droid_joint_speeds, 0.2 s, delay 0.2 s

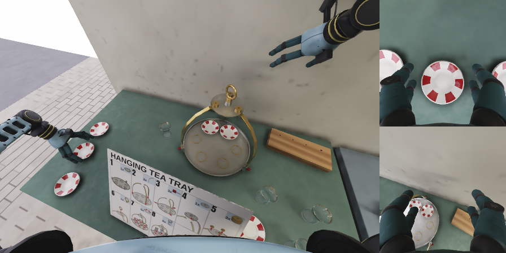R joints 135 66 -118 102 87 -67 126, 581 -331 409, 64 0 -77, 0 -100 0, 108, tips 19 -62 131, 19 62 131, -19 59 131, -19 -59 131. L joints 61 61 -84 39 120 -79 -31, 458 506 39, 0 -43 -90, -100 0 0, 108, tips 18 62 131, 19 -62 131, -19 -62 131, -19 62 132. Torso joints 681. Base. Head 0 52. Camera 128 1 634, 61 0 -79, 0 -100 0

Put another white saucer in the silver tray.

[0.00, 0.00, 0.00, 0.00, 0.00, 0.00, 0.00, 0.03, 0.000, 0.000, 0.000, 0.000, 0.000, 0.000, 0.000, 0.000, 0.000, 0.000, 0.000, 0.000, -0.01, -0.04, 0.01, -0.07, 0.00, -0.01, -0.03, 0.03, 0.000, 0.000, 0.000, 0.000, 0.000, 0.000, 0.000, 0.000, 0.000, 0.000, 0.000, 0.000, 0.000, 0.000, 0.000, 0.00, 0.00, 0.00]
